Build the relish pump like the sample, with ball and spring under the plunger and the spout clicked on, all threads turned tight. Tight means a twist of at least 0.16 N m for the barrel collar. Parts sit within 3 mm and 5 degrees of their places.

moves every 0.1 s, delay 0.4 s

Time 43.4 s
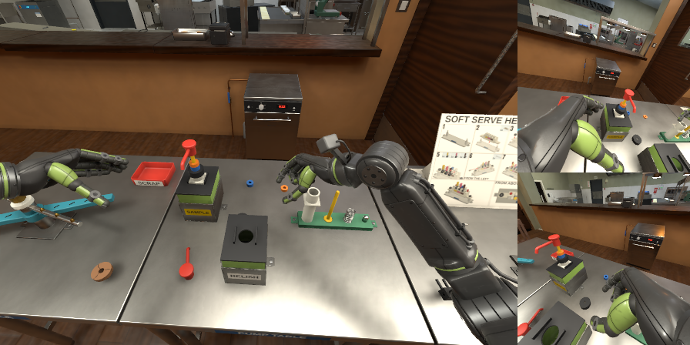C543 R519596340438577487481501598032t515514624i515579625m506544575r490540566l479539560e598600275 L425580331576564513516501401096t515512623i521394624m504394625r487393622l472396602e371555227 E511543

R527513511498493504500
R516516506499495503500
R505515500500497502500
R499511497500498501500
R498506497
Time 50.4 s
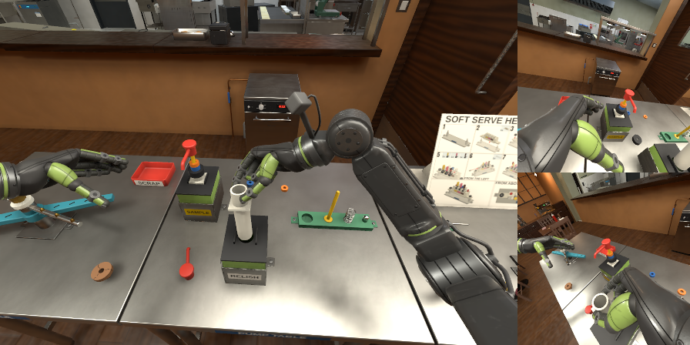C543 R492580322437562453454520587017t515524624i516567625m506545563r490542556l478542551e585592289 L425580331576564513516501401096t515512623i521394624m504394625r487393622l472396602e372555227 E511543

R500505500499499499500
R501504499
R501502498
R501501499
R500500501
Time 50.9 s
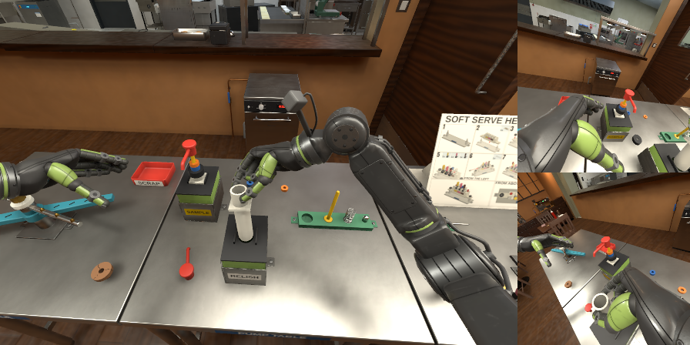C543 R492581323439562450453523585017t515524624i516567625m506545563r490542556l478542551e584591289 L425580331576564513516501401096t515512623i521394624m504394625r487393622l472396602e372555227 E511543

R499500501
hold
R501500498501500500500
R503500496502500501500
R504500494504500503500
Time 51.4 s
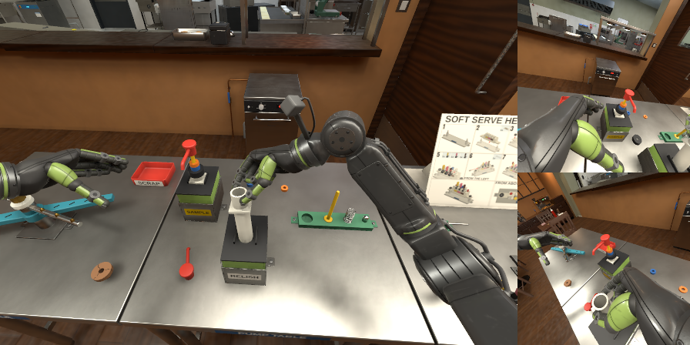C543 R492583323440562449453524585017t515524624i516567625m506545563r490542556l478542551e583592289 L425580331576564513516501401096t515512623i521394624m504394625r487393622l472396602e372555227 E511543

R505500492506500503500
R506500491507500503500
R505500491507500504500
R505501491506500504500t502515497i501487497r500501500
R505500492505500503500
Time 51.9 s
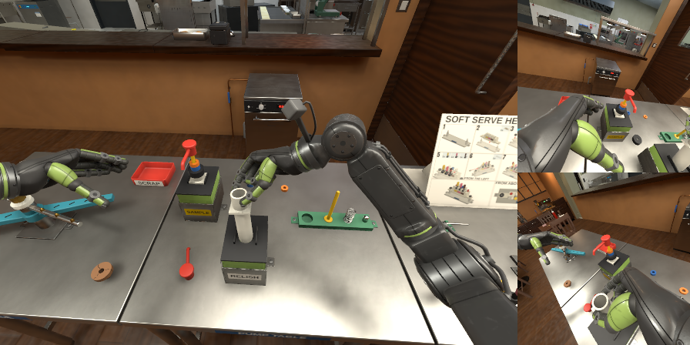C543 R492584323438562451452520586017t515524624i516567625m506545563r490542556l478542551e584594288 L425580331576564513516501401096t515512623i521394624m504394625r487393622l472396602e372555227 E511543

R503500495
hold
hold
hold
hold
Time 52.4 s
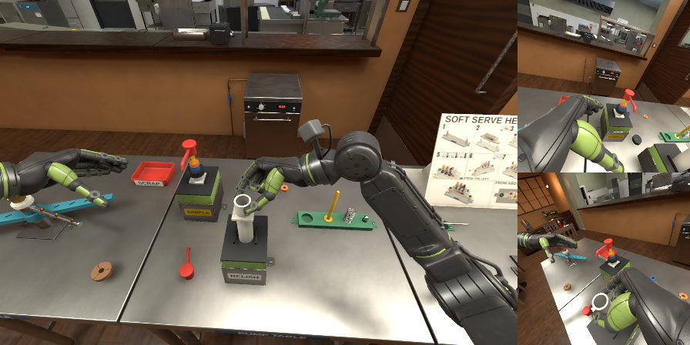C543 R494584319434563459452507587017t515524624i515568625m506545563r490543556l478542551e589598282 L425580331576564513516501401096t515512623i521394624m504394625r487393622l472396602e372555227 E511543

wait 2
R502502497502499501500
R502507496503498502500
R502516497502498502500
R501524498
R501528498
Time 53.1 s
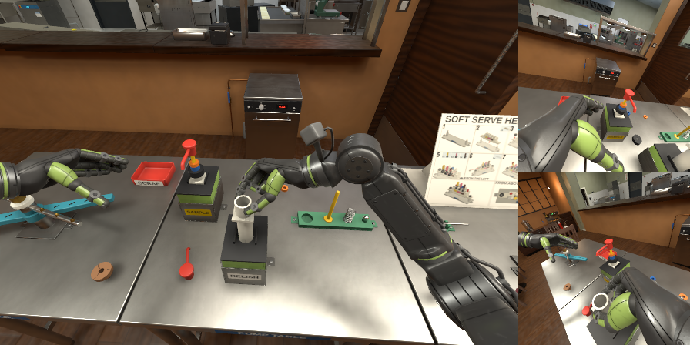C543 R494585318434563459452506587017t515525624i515568625m506545563r490543556l478542551e589599282 L425580331576564513516501401096t515512623i521394624m504394625r487393622l472396602e372555227 E511543

R501528498
R501526498
R501523498
R501515499t501513497i503485496
R501508499
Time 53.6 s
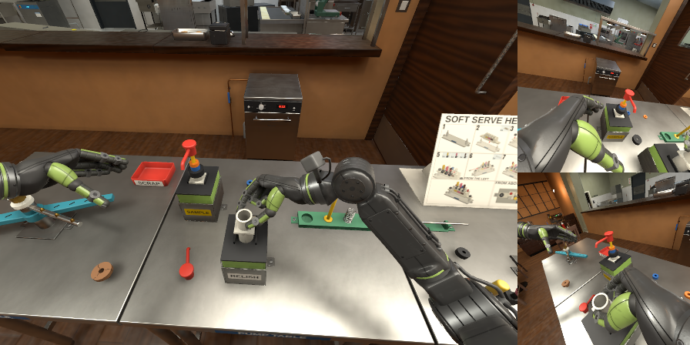C543 R494596318434563459450503586017t515525624i515568625m506545563r490543556l478542551e590605276 L425580331576564513516501401096t515512623i521394624m504394625r487393622l472396602e372555227 E511543

R501503498
hold
hold
hold
hold
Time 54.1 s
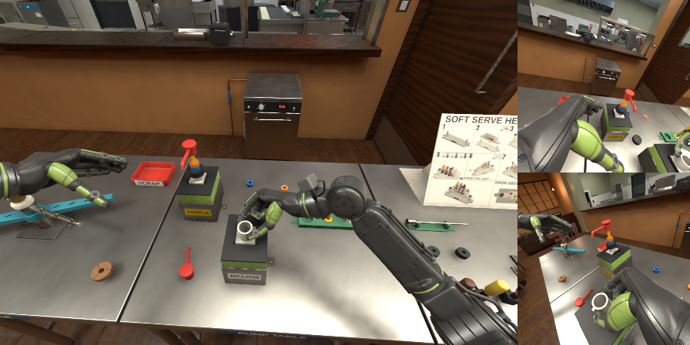C543 R494606318434563459450503586017t515525624i516568625m506545563r490543556l478542551e590610271 L425580331576564513516501401096t515512623i521394624m504394625r487393622l472396602e372555227 E511543

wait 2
Rt500507499i500492499
R500500499t501500500i500499500
Rt500498500i500502500
Rt500496500i501504500
Rt500490500i501510500m500499503r500499502l500499501
Rt500492500i500510500m500499506r500499504l501498505
Ri499506500m500498507l500499504
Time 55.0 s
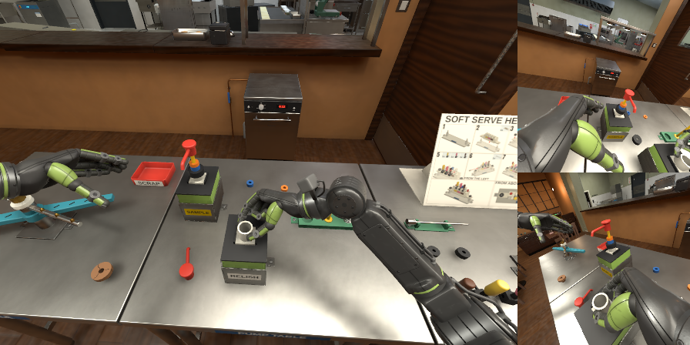C543 R494606318434563460450503586019t515524624i515569626m506545563r490543556l478542551e590610271 L425580331576564513516501401096t515512623i521394624m504394625r487393622l472396602e371555227 E511543

Rm500500506r500499506l501498504
Rm500500505r500499505l501499504
Rr500499504l501500504
Rm500500502r500500502
Rr500500502
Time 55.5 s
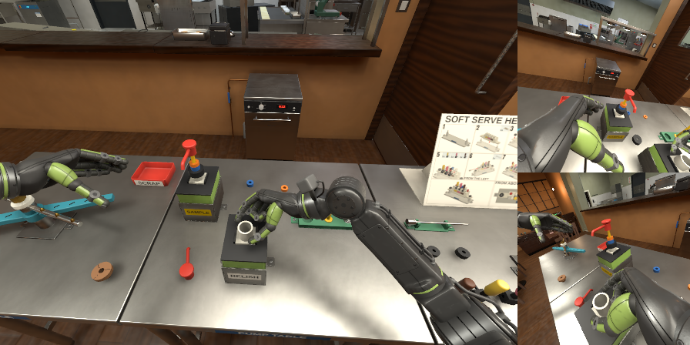C543 R494606318434563459450503586032t515515624i515580626m506543570r490542560l478540555e590610271 L425580331576564513516501401096t515512623i521394624m504394625r487393622l472396602e372555227 E511543

Rl500500501
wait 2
R505496501
R509492503
R515486506
R518482509
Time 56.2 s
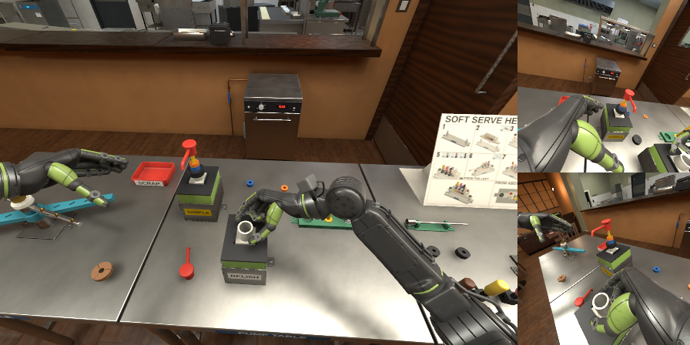C543 R494606318434563459450503586032t515514624i515580626m506544574r490541566l478539560e590610271 L425580331576564513516501401096t515512623i521394624m504394625r487393622l472396602e372555227 E511543

R516484508
R511489504
R506494501
hold
hold
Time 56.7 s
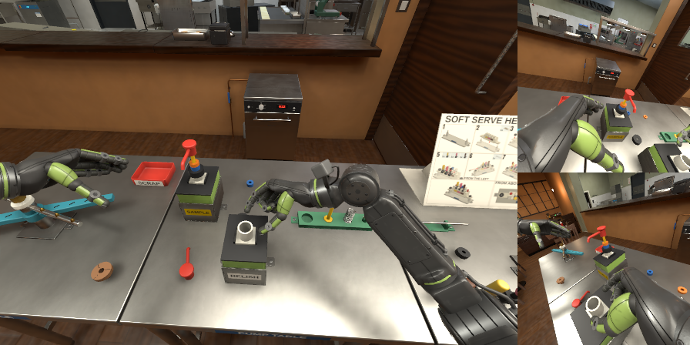C543 R500600321434563460450503587032t515514624i515580626m506544574r490541566l478539560e593607273 L425580331576564513516501401096t515512623i521394624m504394625r487393622l472396602e371555227 E511543

hold
Rt500497500i501504500m500500504
Rt500489501i503512501m499505523
Rt500480501i505521500m498525543
Rt500478499i506521498m498549543
Rt500485497i506513497m500555526
Rm503536507
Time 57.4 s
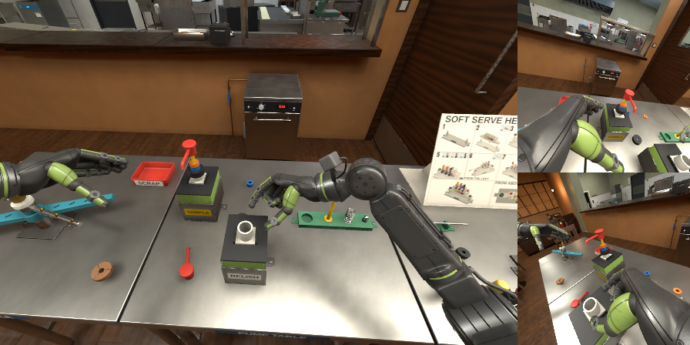C543 R502598322434563459450503586033t515514624i515580626m506543575r490541566l478539560e594605273 L425580331576564513516501401096t515512623i521394624m504394625r487393622l472396602e372555227 E511543

Rt500497499m502518500
hold
hold
hold
hold
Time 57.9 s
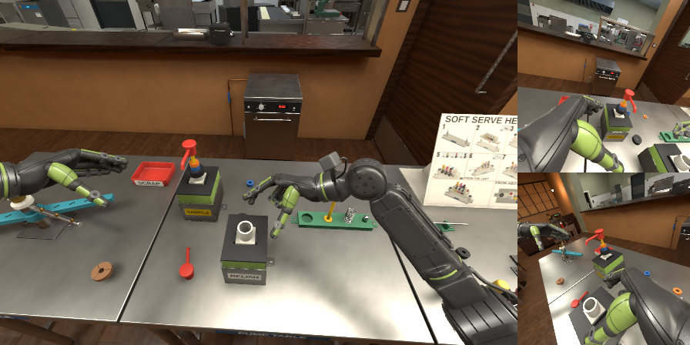C543 R502598322434563459450503586096t515489623i523603625m505600626r490541566l478539560e594605273 L425580331576564513516501401096t515512623i521394624m504394625r487393622l472396602e372555227 E511543

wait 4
R506499500501501499500t500517502i500491500m500487501
R513499502501504499500i500490500m500487501
R524496505501508498500t500514501m500488500
R535494506502511496500t500510499i500492499m500489499
R546489508503517494500t500510500i500490500m500489500
R552486509503522492500t500513500i500489500m500488500
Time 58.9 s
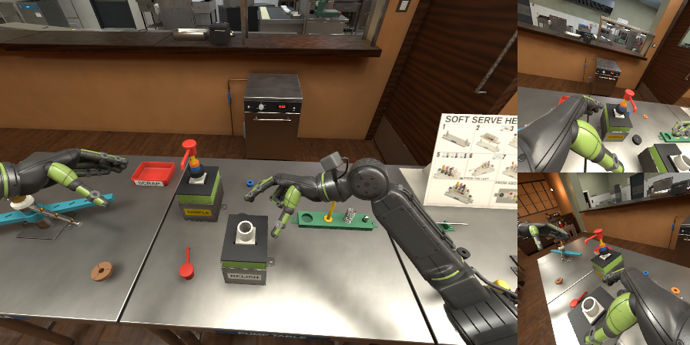C543 R504598323434564461451503587086t515496625i523597626m506599626r490541566l478539560e595605273 L425580331576564513516501401096t515512623i521394624m504394625r487393622l472396602e372555227 E511543

R552488509502525491500t500512500i500488500m500488500
R549491508502526490500t500509500i500488500m500488500
R547495508501526490500t500499500i500499500m500499500
R546499508500526490500t500505499i500497499m500497499r500500499l501500499
R544504507498526490500t500503500i500496500m500496500r500499500l501500500
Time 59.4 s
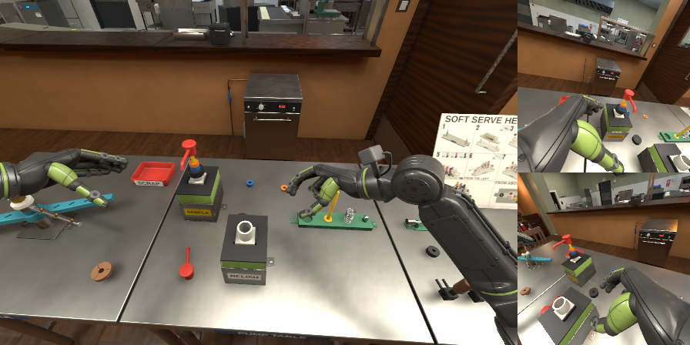C543 R526594328433572484480503598050t515516625i523581626m506580626r490541566l478539560e607600266 L425580331576564513516501401096t515512623i521394624m504394625r487393622l472396602e371555227 E511543

R542507508497526490500t500504500
R541512508496526490500t500499500i500501500m501500500
R540516508496526491500t500507499i500498499m500497499r500500499l500500499
R540522509495526491500t500501500i500499500m500499500r500501500l499500500
R539527510493526492500l500500501
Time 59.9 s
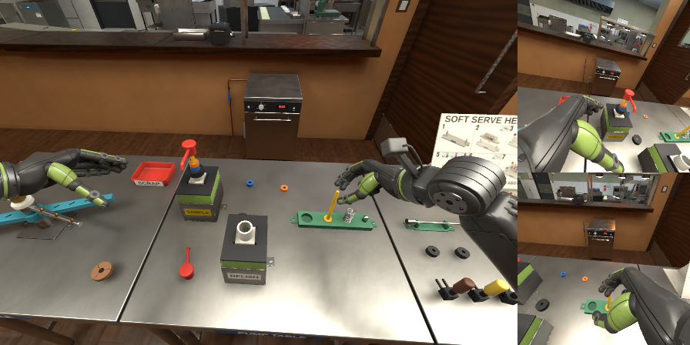C543 R551594335448584514530502595033t515523624i523571625m506571625r490540566l479539559e617593259 L424580331576564513516501401096t515512623i521394624m504394625r487393622l472396602e371555227 E511543

R536534510493525493500l500500501
R533540510493524493500e491508506
R524540509494519495500e490509507
R514535508495514497500e489510506
R506526505497509498500e490508505
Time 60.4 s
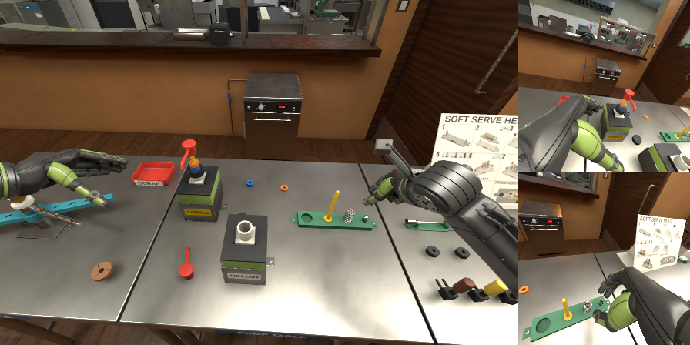C543 R574606341472593526572502569029t515525624i523570625m506569625r490540566l479539560e617593259 L424580331576564513516501401096t515512623i521394624m504394625r487393622l472396602e371555227 E511543

R503515502499505498500
R501507500
hold
hold
hold
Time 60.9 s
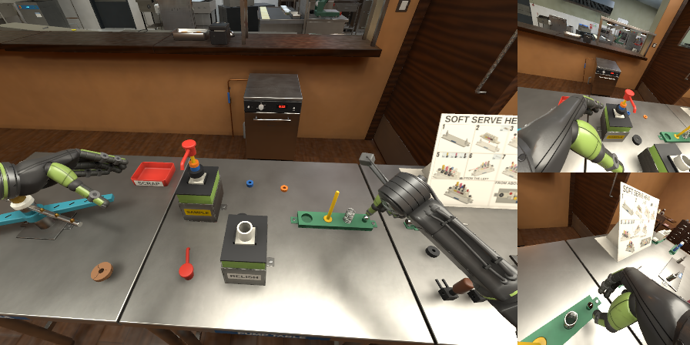C543 R583625345486596523589502546030t515525624i523570625m506569625r490541566l478539560e612598262 L424581331576564513516501401096t515512623i521394624m504394625r487393622l472396602e371555227 E511543

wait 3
R500504501
R498510503499500501500
R497517505
R496522506
R497520504
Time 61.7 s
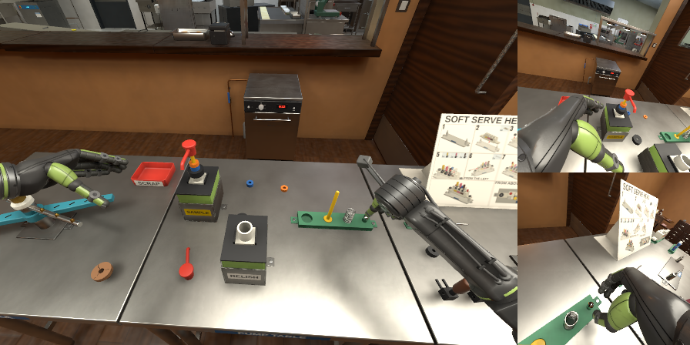C543 R583626345487596523589501546030t515525624i523570625m506569625r490541566l478539560e611599262 L424581331576564513516501401096t515512623i521394624m504394625r487393622l472396602e371555227 E511543

R499513502
R500505500
R500501499
hold
hold
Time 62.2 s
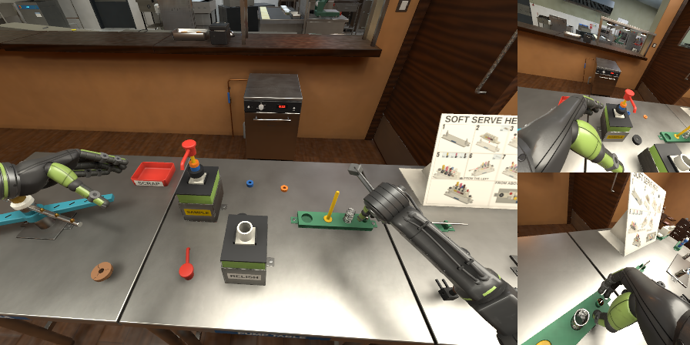C543 R581636348486597522589503546030t515525624i523570625m506569625r490541566l478539560e608602263 L424581331576564513516501401096t515512623i521394624m504394625r487393622l472396602e371555227 E511543

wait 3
Rt500505500i500495500m500495500
hold
Rt500505500i500495500m500495500
Rt500505500i500495500m500499500
Rt500504500i500495500
Rt500504500i500494500
Rt500505500i500494500
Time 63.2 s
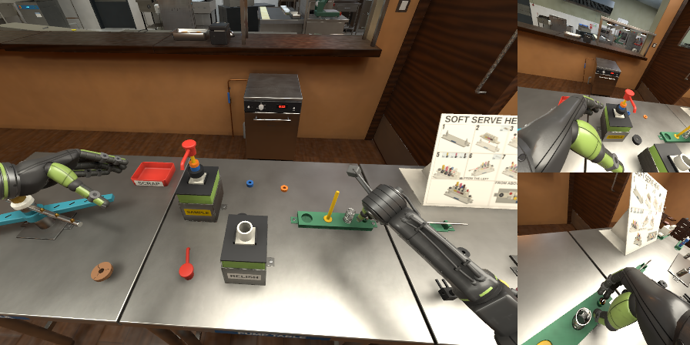C543 R581637349486596522589503546023t515528624i523566626m506566626r490541566l478539560e607603263 L424581331576564513516501401096t515512623i521394624m504394625r487393622l472396602e371555227 E511543

Ri500494500
Rt500505500i500494500
Rt500505500i500494500
Rt500501499i500497499m500499499
Rt500504498i499497498m500496499r500500499l500500499
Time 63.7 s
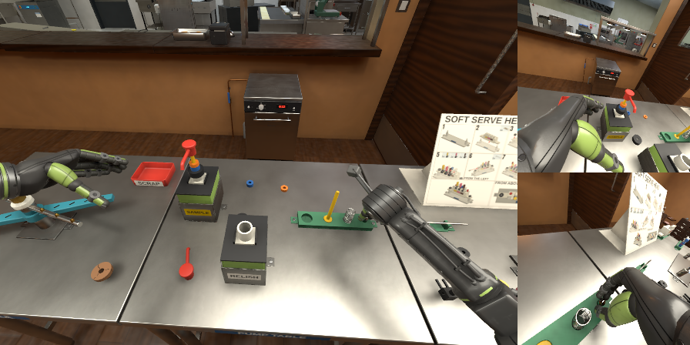C543 R581637349486596522589503546012t515534625i523558626m506565626r490541566l478539560e607603263 L424581331576564513516501401096t515512623i521394624m504394625r487393622l472396602e371555227 E511543

Rt500507497i499497498m500494498r500500497l501500497
Ri500502499
Rt501508498i500500499r500500497l501501497
Rr500500497l501500497
Rr500500497l500500498
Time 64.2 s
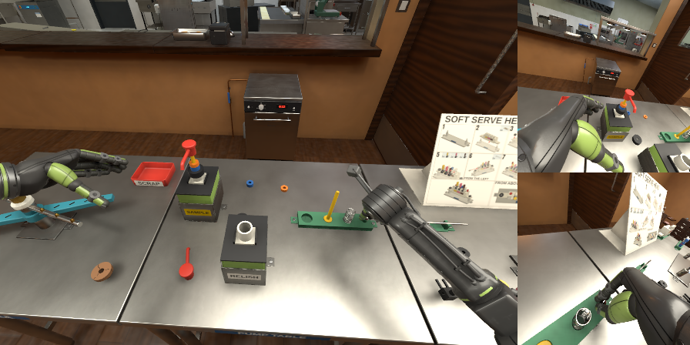C543 R581637349486596522589503546004t515538624i523549625m506564625r490541566l478539560e607603263 L424581331576564513516501401096t515512623i521394624m504394625r487393622l472396602e371555227 E511543

Rt500506498m500494498r500500497l500500498
hold
R501496499r500501497l500501498
R501491499
R499481498500499500500
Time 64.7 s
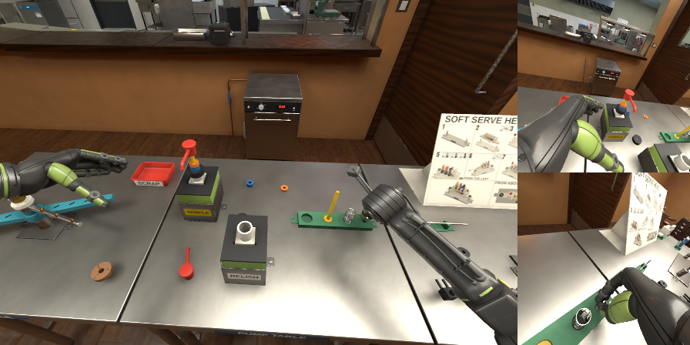C543 R581637349486596522589503546002t516540624i523550625m506564625r490540561l479540555e607603263 L424581331576564513516501401096t515512623i521394624m504394625r487393622l472396602e371555227 E511543

R494470496500496500500r500501498l500501498
R484461492500493500500e505488509
R472457488500489500500e502487512
R463458485500486500500e497490514
R456461483500484501500t500508498i500497499r499501500e492491517
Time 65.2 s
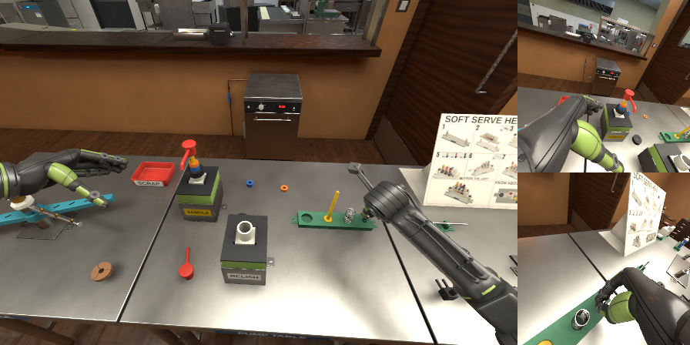C543 R581633348486597522589503546003t516539624i523550625m507564625r490541558l479541553e608602263 L424581331576564513516501401096t515512623i521394624m504394625r487393622l472396602e371555227 E511543

R453466481500483501500t500509497i499497499m499493498
R452468481500481500500e490488520
R451471481500480500500i499497499m499492497r500501499e496474523
R450474481500480500500t501508497i499496498m500496498e500462525
R449477481500480501500m500499500e496455526
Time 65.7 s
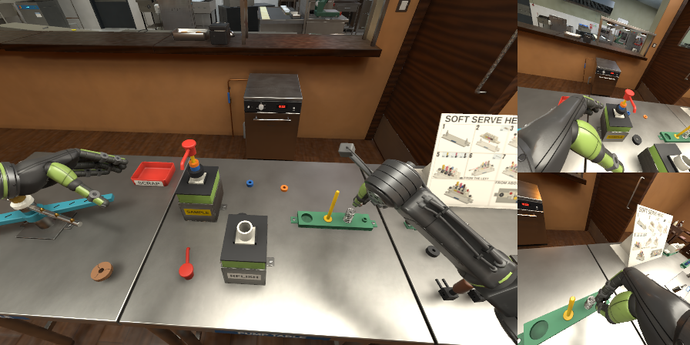C543 R564611342481596519576502564002t516540624i523550625m507564625r490542556l478541551e607596270 L424580331576564513516501401096t515512623i521394624m504394625r487393622l472396602e371555227 E511543

R446478480500480501500t500500501i501500500m501500502r500497510l501498509e492453526
R446481480500480501500t500499502e485452525
R445485480500481501500t501500501m500498501e476464524
R445490479500483501500m500496501l500500502e466482523
R445496480500485501500e462495521
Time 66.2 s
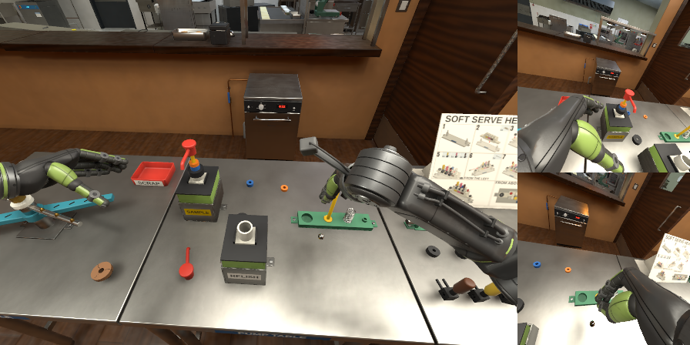C543 R537597331476596511548501588000t515544623i523551625m506557623r490543556l478542551e604580283 L424580331576564513516501401096t515512623i521394624m504394625r487393622l472396602e371555227 E511543

R459500485500489501500t500501500m500495500
R482501493t500504499i499498499m500499499
Rt501508498i498495499m500498498r500500498l500500498
Rt501505499i499497500m500500499r500500497l501500497
Ri499497499r500500497
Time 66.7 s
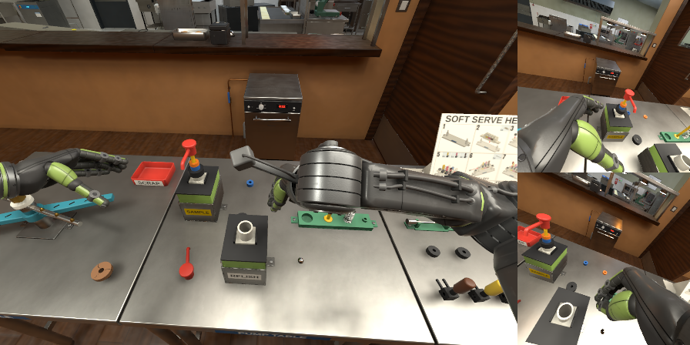C543 R507590320474596503517501599000t515542624i524552625m506554626r490540566l479539560e590565296 L425580331576564513516501401096t515512623i521394624m504394625r487393622l472396602e372555227 E511543

Rr500500497l501500497
Rm500498500r500501498
Rm500498499l500501498
Rr500501499
hold
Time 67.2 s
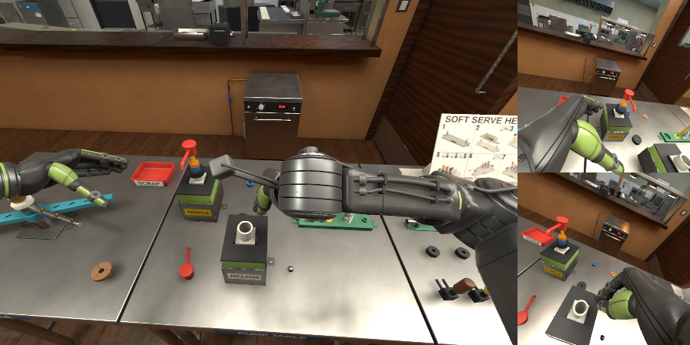C543 R502591318473596502512501599000t515543624i524551626m507553625r490540563l479539557e586566297 L425581331576564513516501401096t515512623i521394624m504394625r487393622l472396602e371555227 E511543

hold
hold
hold
hold
hold
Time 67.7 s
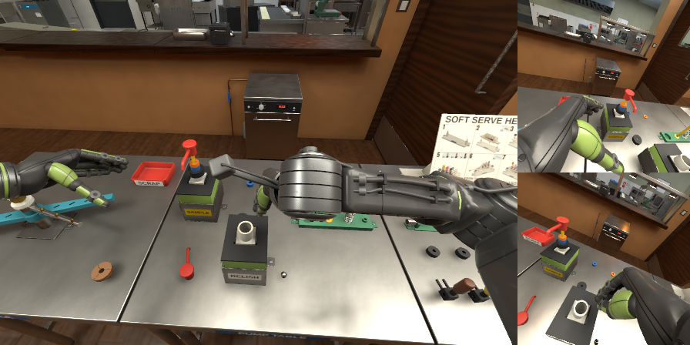C543 R502591318473596502512501599000t515543625i524551625m507553625r490541561l479540555e586566297 L425581331576564513516501401096t515512623i521394624m504394625r487393622l472396602e372555227 E511543

hold
hold
hold
R501498499
R501494499t501502499i500499500m499500500r500500501l500500501e499493501
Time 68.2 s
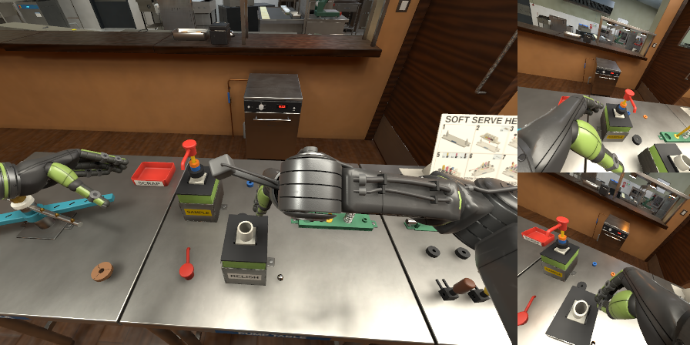C543 R502591318473596502512501599000t515543625i524551625m507553625r490541561l479540555e586566297 L425581331576564513516501401096t515512623i521394624m504394625r487393622l472396602e372555227 E511543

R502487499t500493500i501507500m500507500r500500502l500500502e501484502
R506478502500500499500t500484500i502516501m500514500r500499505l500500503e505475501 Le500501500
R513473506t500482500i500517500m500515500l500500502e508474498
R524478511500501498500r500500502l500500502e518482493
R533492513499501496500r500500501e524495489
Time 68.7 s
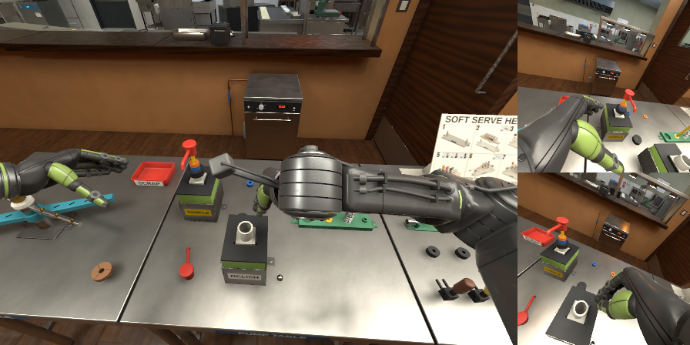C543 R502590318473596502512501599000t515543624i524551626m506553625r490541561l479540555e586565297 L425581331576564513516501401096t515512623i521394624m504394625r487393622l472396602e372555227 E511543

R533510509499500496500m500501500e522508488
R528529501500500495500l500499501e520517488
R518542490500501494500e511520492
R508548482500501493500l501499501e503522496
R500554477499501493500e492524501
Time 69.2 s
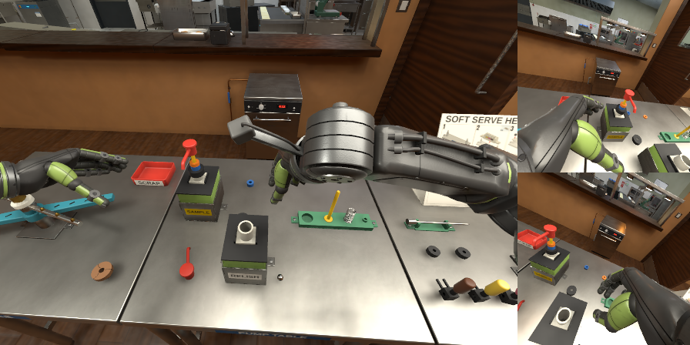C543 R512581323477597502513501599029t515525624i524569626m506569625r490540565l478540558e594555295 L425580331576564513516501401096t515512623i521394624m504394625r487393622l472396602e372554227 E511543

R494552476499501493500
R491550475499501494500
R489547476499501495500
R490542481499501496500
R493535486500501497500e484519501
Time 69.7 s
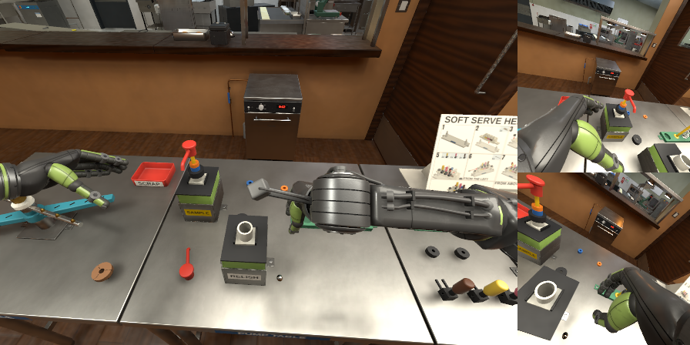C543 R520604318488599501514501599030t515524624i524569626m506570625r490540566l479539560e598566291 L424581331576564513516501401096t515512623i521394624m504394625r487393622l472396602e371554227 E511543

R496524491500500498500
R498514496
R500507498
R501501499500500500500
R501499499
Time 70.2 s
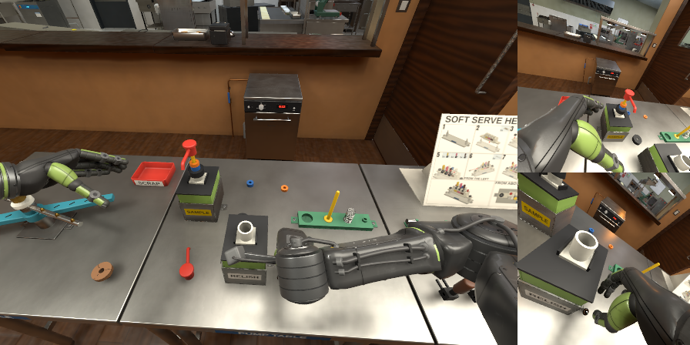C543 R515628307497600499516501599030t515524624i524569626m506570625r490540566l479539560e589580292 L425581331576564513516501401096t515512623i521394624m504394625r487393622l472396602e372554227 E511543

hold
hold
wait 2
R501504499
R502510498499500499500
R502518498
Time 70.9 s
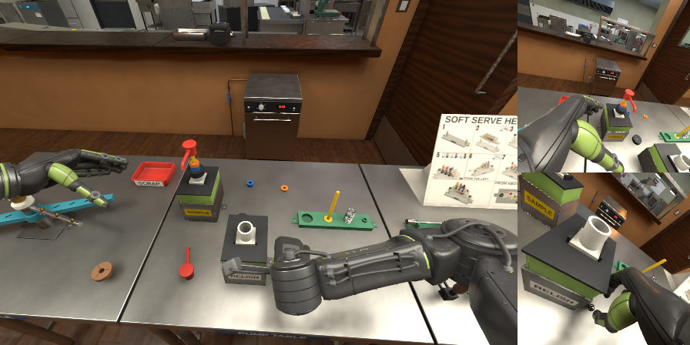C543 R514633306498600499516501599030t515524624i524569626m506570625r490540566l479539560e588583292 L425581331576564513516501401096t515512623i521394624m504394625r487393622l472396602e372554227 E511543

R501523498
R501520498
R501513499e499504499
R501506499
hold
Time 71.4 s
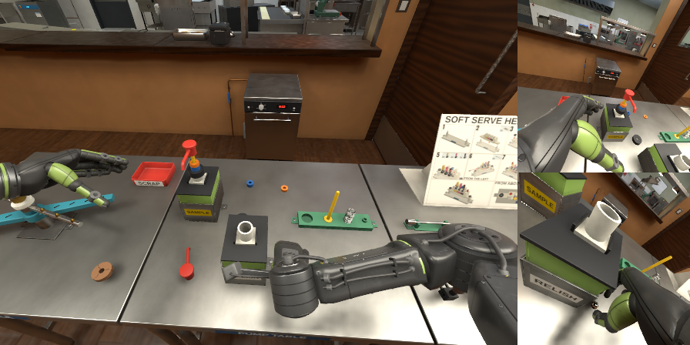C543 R514639306499600498516502599030t515524624i524569626m506570625r490540566l479539560e588585291 L425581331576564513516501401096t515512623i521394624m504394625r487393622l472396602e372554227 E511543

hold
hold
Ri499500499
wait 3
Rt500505500i500497500m500496500
hold
Ri500497501m500495500
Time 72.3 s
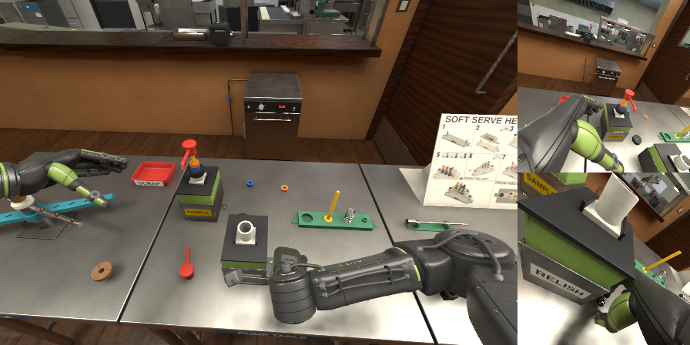C543 R514644306499600498516502599030t515524624i523569625m506570625r490540566l479539560e588587290 L425581331576564513516501401096t515512623i521394624m504394625r487393622l472396602e372554227 E511543

Rt500504500i500497500m500495500
Ri500496500m500495500
Rt500504500i500495500m500495500
Rt500504500m500495500
Rt500504500i500496500m500495500
Rt500499500i500495500m500500499
